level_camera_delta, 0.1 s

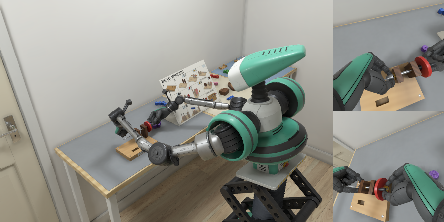R -153 893 1421, -52 43 -74, -65 36 67, 6, tips 14 32 124, 16 62 125, 6 44 66, -10 41 58, -22 40 53. L -239 895 1338, 57 81 13, 65 -34 -68, 3, tips 15 -34 124, 16 -58 126, 7 -45 63, -10 -43 55, -22 -42 51. Base. Camera 1773, -3 50 87, 100 6 0

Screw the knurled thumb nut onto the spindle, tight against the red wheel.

R499500499502500502502t500499500i500502500m500500501r500499501l500500501 L500500500500500500497t502479492i504522491m500500500r500500500l500500500 B500500500
